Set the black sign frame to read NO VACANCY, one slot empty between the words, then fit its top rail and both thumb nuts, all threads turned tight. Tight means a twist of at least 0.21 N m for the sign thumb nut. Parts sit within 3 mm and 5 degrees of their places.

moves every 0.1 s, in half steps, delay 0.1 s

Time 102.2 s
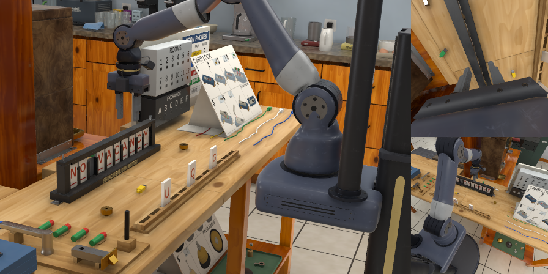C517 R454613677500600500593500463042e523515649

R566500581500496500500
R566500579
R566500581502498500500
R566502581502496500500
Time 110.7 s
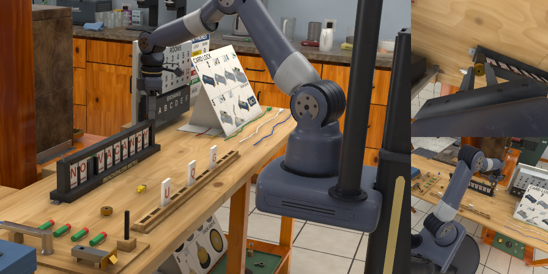C517 R463622714499600501504501400025e522525668

R504502497498612500500
R502502498498610500500
R502502498498612498500
R502502498498610500500
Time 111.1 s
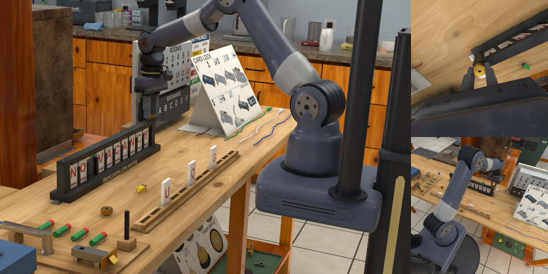C517 R463622714500600501428500430025e522525668

R502502498498610500500
R502502498498610500500
R502502498500612500500
R502502498500612500500
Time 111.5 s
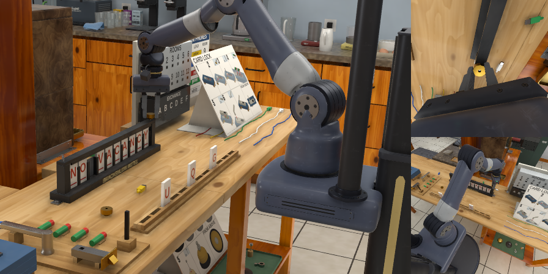C517 R463622714500600501400500506025e522525668

R502502498498612500500
R502502500498612500500
R502502500500612500500
R502502500500610500500
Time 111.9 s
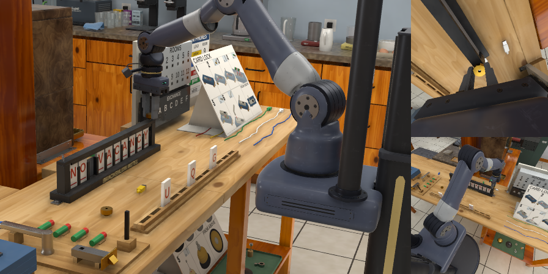C517 R463622714500600500438499578025e522525668

R502502500500610500500
R502502500500610500500
R502502500500610500500
R502502500500604500500
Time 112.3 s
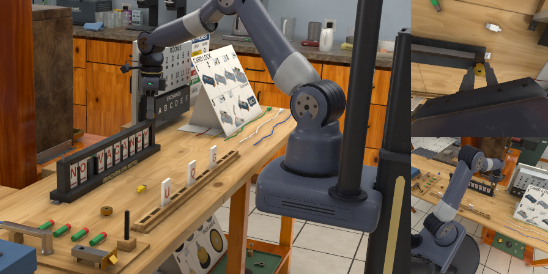C517 R463622715500600500516500599025e522525668

R502502500500564500500
R502502500500524500500
hold
hold
